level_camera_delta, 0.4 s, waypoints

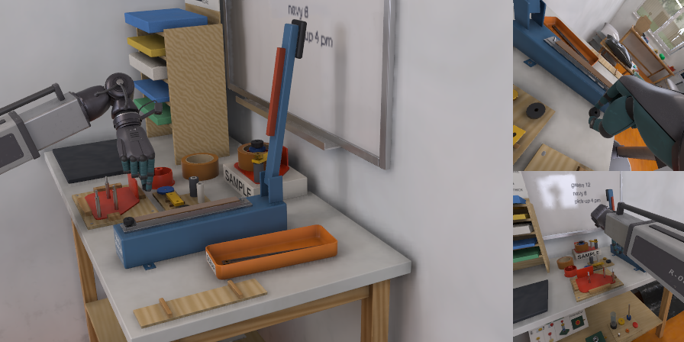R -277 547 1407, 0 100 0, 41 0 -91, 0, tips 15 33 122, 16 64 122, 7 32 72, -8 28 65, -17 31 57. Base. Camera 1444, -1 35 94, 100 4 0

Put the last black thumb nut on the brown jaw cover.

R601497483500500500499t501512496i502488497m500500498r500501499l500500500 B500500500
